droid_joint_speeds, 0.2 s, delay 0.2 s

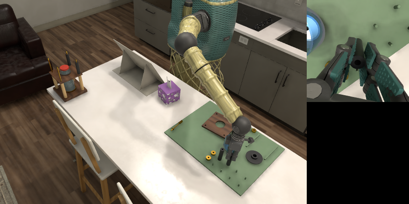R joints 117 46 27 72 125 59 148, 841 -576 105, 0 0 -100, 61 -79 0, 17. Torso joints 762. Base. Camera 1293 -1398 1250, -60 42 -67, 57 82 1

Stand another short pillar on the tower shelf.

[0.32, -0.04, 0.00, 0.02, 0.03, 0.28, 0.08, 1.00, 0.000, 0.000, 0.000, 0.00]
